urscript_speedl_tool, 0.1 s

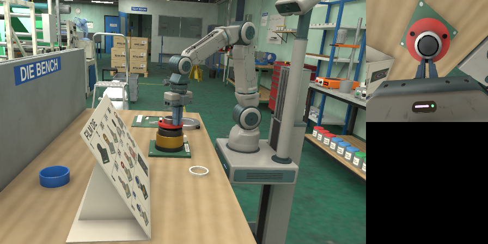R -4 335 1149, 0 100 0, 74 0 68, 8. Base. Camera 471, 2 28 96, 100 -6 0

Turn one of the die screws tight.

speedl(in_tool([-0.001, -0.009, 0.000, 0.00, 0.00, 1.26]), a=5)
rq_move(255)
set_base([0.000, 0.000, 0.00])
